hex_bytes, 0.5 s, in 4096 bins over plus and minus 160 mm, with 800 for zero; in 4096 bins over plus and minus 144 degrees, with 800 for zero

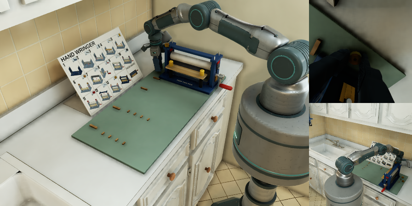R 15 818 1448, 12 99 2, 21 -5 98, 24. Base. Camera 852, -1 60 80, 100 2 0

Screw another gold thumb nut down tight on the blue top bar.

9EF5B73BD800800800D8C800800800
